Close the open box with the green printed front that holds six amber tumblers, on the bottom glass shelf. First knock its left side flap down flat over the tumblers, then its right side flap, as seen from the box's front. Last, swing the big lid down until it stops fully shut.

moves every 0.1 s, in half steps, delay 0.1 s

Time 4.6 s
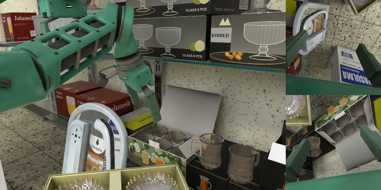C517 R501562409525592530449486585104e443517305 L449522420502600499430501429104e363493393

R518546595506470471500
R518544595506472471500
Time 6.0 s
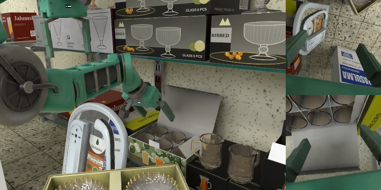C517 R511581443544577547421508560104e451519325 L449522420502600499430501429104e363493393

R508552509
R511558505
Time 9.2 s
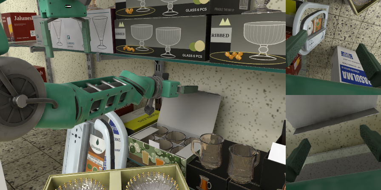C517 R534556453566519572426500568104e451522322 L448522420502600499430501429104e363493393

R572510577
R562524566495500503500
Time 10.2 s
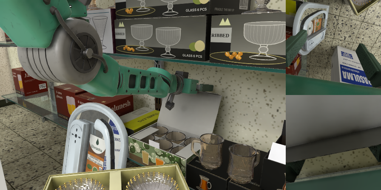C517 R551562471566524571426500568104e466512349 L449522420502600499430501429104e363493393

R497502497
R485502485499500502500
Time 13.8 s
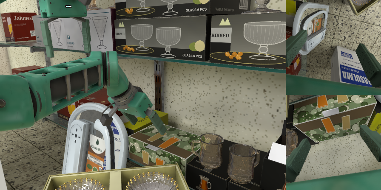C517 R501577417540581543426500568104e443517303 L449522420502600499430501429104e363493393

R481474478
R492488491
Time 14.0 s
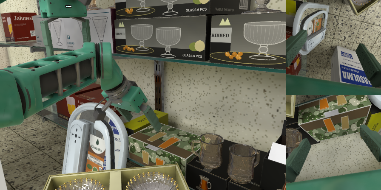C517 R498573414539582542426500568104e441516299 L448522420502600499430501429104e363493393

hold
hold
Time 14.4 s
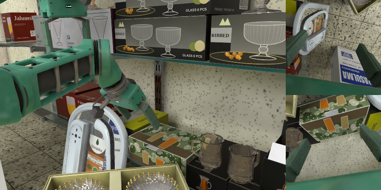C517 R497572414539582542426500568104e441516298 L449522420502600499430501429104e363493393

hold
hold
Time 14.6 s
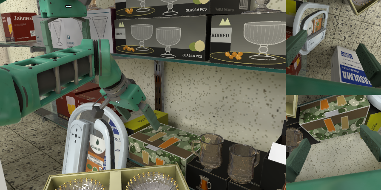C517 R497572413539582542426500568104e441516298 L449522420502600499430501429104e363493393

hold
hold
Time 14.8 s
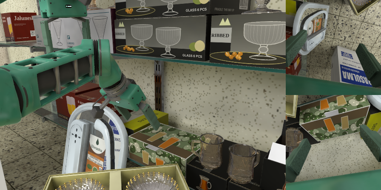C517 R497572413539582542426500568104e441516298 L449522420502600499430501429104e363493393

hold
hold
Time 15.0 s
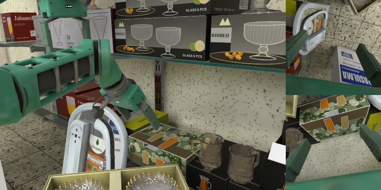C517 R497572413539582542426500568104e441516298 L449522420502600499430501429104e363493393

hold
hold
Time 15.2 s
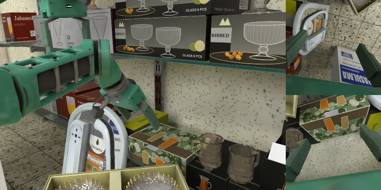C517 R497572413539582542426500568104e441516298 L449522420502600499430501429104e363493393

done
